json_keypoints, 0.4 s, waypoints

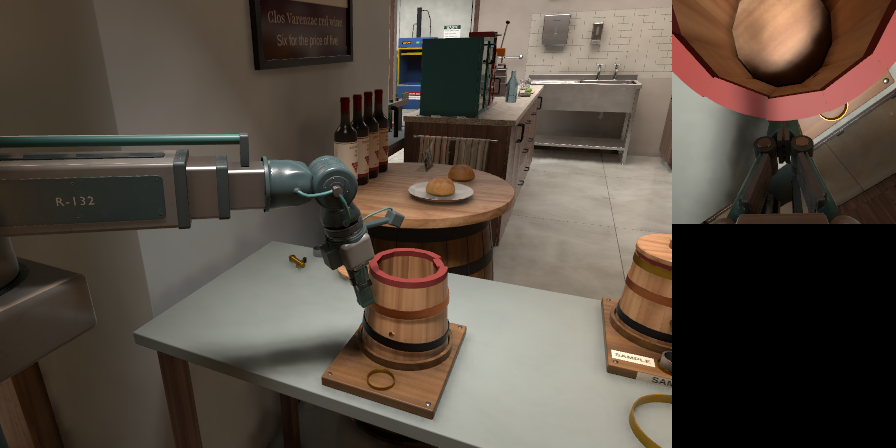R 437 -441 142, 21 -16 -96, -60 -80 0, 0. Base. Camera -225 -718 557, 84 42 -36, 44 -90 -2
{"arm": {"points": [411.9, -422.3, 257.6, 443.1, -433.4, 141.8, 431.2, -449.5, 141.9]}, "base": [0.0, 0.0, 0.000]}

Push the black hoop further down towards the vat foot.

{"arm": {"points": [475.7, -367.3, 235.8, 493.3, -399.3, 121.1, 474.1, -404.6, 121.3]}, "base": [0.0, -0.1, 0.000]}
